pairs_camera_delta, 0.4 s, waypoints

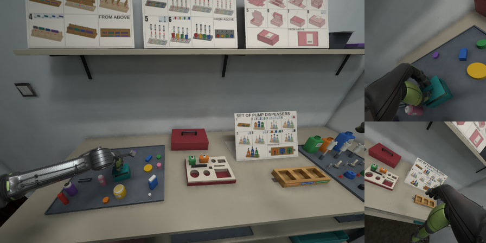R 383 43 209, 0 87 50, 17 -49 85, 96, tips 15 -12 123, 21 106 124, 4 106 125, -13 107 122, -28 104 102. L -324 235 629, -7 82 56, 35 55 -76, 7, tips 15 -35 124, 24 -57 125, 6 -57 125, -10 -42 56, -22 -42 51. Base. Head 10 30. Camera 606, 0 -86 -50

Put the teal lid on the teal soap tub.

R: position x=+0 y=+0 z=+0 thumb thumb_x=+0 thumb_y=+0 thumb_z=+0 index index_x=+0 index_y=+0 index_z=+0 ring ring_x=+0 ring_y=+0 ring_z=+0 | L: position x=+1 y=+7 z=+3 rotation rx=+1.9 ry=-1.2 rz=+2.4 grip=-7 thumb thumb_x=+1 thumb_y=-12 thumb_z=-4 index index_x=-1 index_y=+7 index_z=-2 middle middle_x=+0 middle_y=+6 middle_z=-3 ring ring_x=+0 ring_y=+0 ring_z=+0 little little_x=+1 little_y=+0 little_z=+0 | base forward=+0 left=+0 turn_left=+0.0
